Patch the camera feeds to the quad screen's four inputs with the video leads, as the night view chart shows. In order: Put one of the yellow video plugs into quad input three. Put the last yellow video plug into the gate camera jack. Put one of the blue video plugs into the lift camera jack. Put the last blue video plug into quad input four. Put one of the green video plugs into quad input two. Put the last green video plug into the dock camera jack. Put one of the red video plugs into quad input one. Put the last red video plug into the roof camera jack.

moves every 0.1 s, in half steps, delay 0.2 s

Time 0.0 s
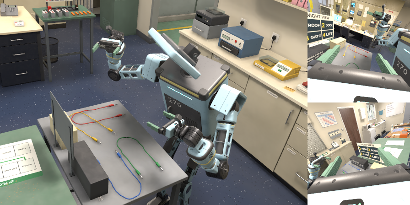C533 R455683645476507403403504524110e469752722 L529723560426507566566495575110e615780539

hold
R502492501 L500492500e509488493
R503476503499500502500e502480501 L501474503497500501500e526460482
R504456506e504464501 L503454503e535434481
R504446506497500501500e506452502 L504444501499500502500e535422485
R503444503e506446506 L502444501499500502500e532422488
R500452500e508450507 L500452500e527430495
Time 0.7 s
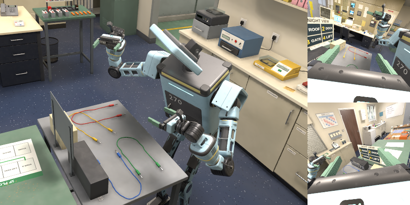C533 R456674646476505403403503524110e469744723 L530713561426507566566497575110e621767535

R497464497e512458507 L499464497e526436503
R494484494503500499500e518472504 L497484497503500497500e532446512
R492502493503500497500e514488503 L496502494e526468510
R494510494 L497510497e512492502
L498508499501500498500
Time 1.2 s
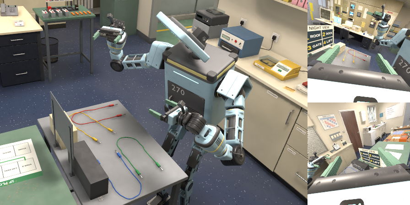C533 R455666645476506403403503524110e473734724 L529705560426507566566496575110e628751536

L502494501500500500500
hold
B501499499
B506495495
B514487489
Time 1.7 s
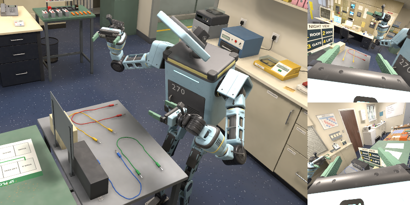C533 R455667645476507403403504524110e472735724 L529706560426507567566495575110e628752535

B522480482
B525476479
B523478481
B515486488
B506495496
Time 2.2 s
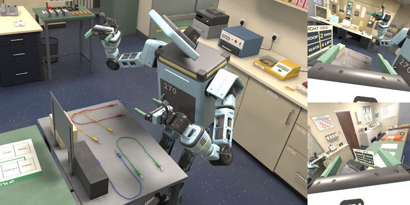C533 R439668652470507405405504530110e463735730 L508707563430507571571495570110e607752532

hold
hold
hold
hold
hold
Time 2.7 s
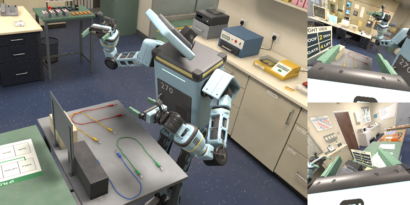C533 R438667653470507405405504531110e461735731 L507706563430507571571495570110e604752532

hold
hold
R500500500 L500500500 E512495
E538485
E569473
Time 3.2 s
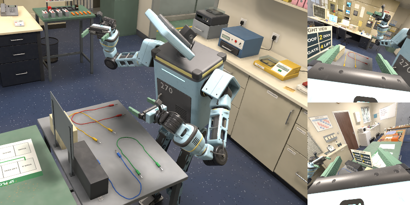C533 R438667653470507405405504531110e461735731 L506706563430507572571495570110e604752532

E590465
E592465
E572472
hold
hold
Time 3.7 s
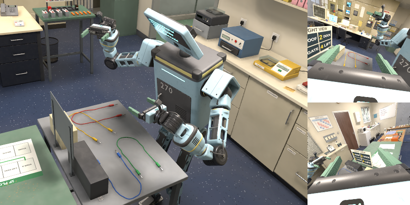C533 R438667653470507405405504531110e461735731 L506706563430507572571495570110e604752532

hold
hold
hold
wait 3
L500496500503500500500
L500490500507500501500
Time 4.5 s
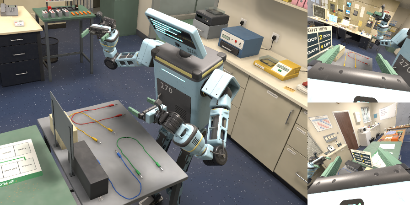C533 R438667653470507405405504531110e461735731 L506706563430507572571495570110e604752532

L501482499513498501500e506498497
L501476499518498501500e511494494
L503468497524498501500e510494496
L503462494530498501500e508496497
L504456490534498499500e511496497
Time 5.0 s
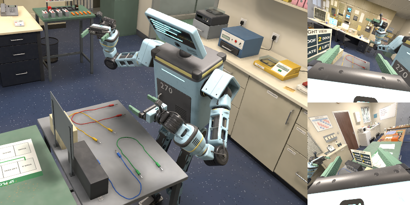C533 R438667653470507405405504531110e461735731 L507701563429496571571486569110e606751531

L504450484540498499500e513496496
L504446479545498499500e514494494
L504446470551498499500e517494494
L505444460555496498500e520494494
L505446452561496495500e521494495
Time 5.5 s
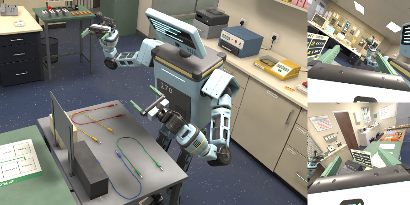C533 R438667653470507405405504531110e461735731 L508687558428470563569458559110e609749529

L503452442565498493500e521492495
L500458434569498492500e521490495
L497470422572496489500e521492495
L497482414573494487500e523492494
L495496410578494486500e524490495
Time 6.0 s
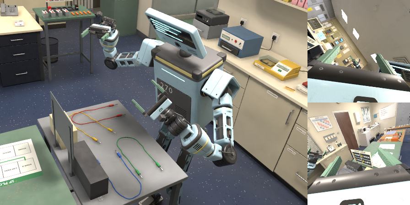C533 R438667653470507405405504531110e461735731 L508675540422446532562425523110e615747528

L494512405580494483500
L494530403580494480500
L495550404580492480500
L498564410582488479500
L503580419580486477500
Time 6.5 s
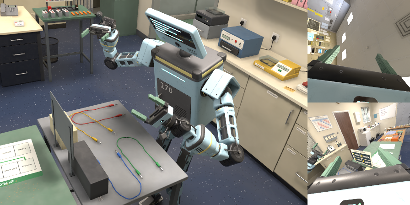C533 R438667653470507405405504531110e461735731 L506681514413453487548420465110e622743526

L509592431577486475500
L514604442576484473500
L523610453573482473500
L529616467570482470500
L538614478566480469500
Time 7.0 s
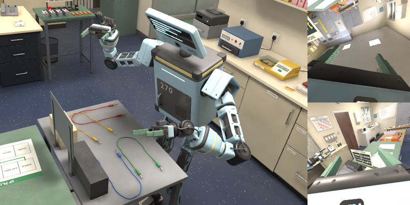C533 R438667653470507405405504531110e461735731 L509707497411498454541453422110e629740525

L546608489560478469500e521482495
L552600498555478469500e521480495
L559590502549478469500
L561580506545478471500
L561570512538478472500
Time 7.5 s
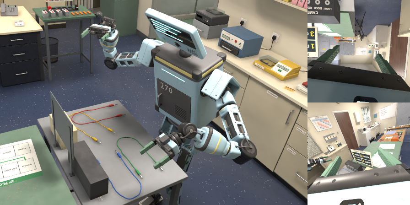C533 R438667653470507405405504531110e461735731 L523736494428549451550487414110e635735525

L558560514533480474500
L557550516529482475500
L551540516526484478500
L544532515521486481500
L538524512515488484500
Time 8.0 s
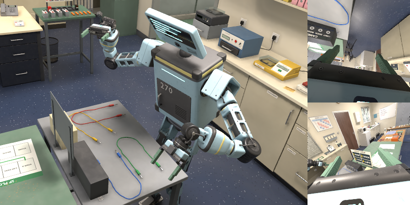C533 R438667653470507405405504531110e461735731 L539752498452578460563499423110e639733525

L530518512512492487500
L520512508508494491500
L513508504506496494500
hold
hold
